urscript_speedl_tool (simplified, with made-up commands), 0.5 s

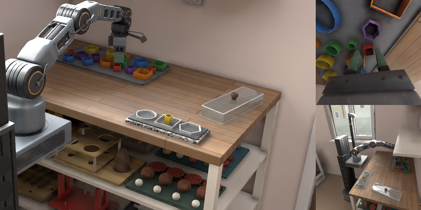R -112 763 2091, 1 100 0, 4 0 -100, 36. Base. Camera 827, 3 42 91, 100 -7 0

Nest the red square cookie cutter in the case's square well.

speedl(in_tool([0.000, 0.000, 0.035, 0.00, -0.02, 0.04]), a=5)
rq_move(157)
set_base([0.000, 0.000, 0.000])
